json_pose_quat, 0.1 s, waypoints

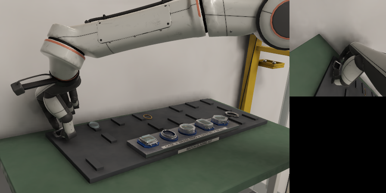R 539 681 19, 9 -21 -97, 93 36 1, 24, tips 23 35 155, 24 98 156, 9 62 105, -14 57 93, -30 55 85. Base. Camera -233 690 370, 91 -28 -30, -28 -96 5
{"arm": {"position": [0.539, 0.681, 0.019], "rotation": [0.099, 0.561, 0.819, -0.063], "gripper": 0.024, "thumb": [0.023, 0.035, 0.155], "index": [0.024, 0.098, 0.156], "middle": [0.009, 0.062, 0.105], "ring": [-0.014, 0.057, 0.093], "little": [-0.030, 0.055, 0.085]}, "base": [0.000, 0.000, 0.000]}

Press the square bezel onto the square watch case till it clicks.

{"arm": {"position": [0.539, 0.681, 0.020], "gripper": 0.015, "thumb": [0.024, 0.041, 0.155], "index": [0.024, 0.090, 0.157], "middle": [0.009, 0.062, 0.106], "little": [-0.030, 0.055, 0.084]}}
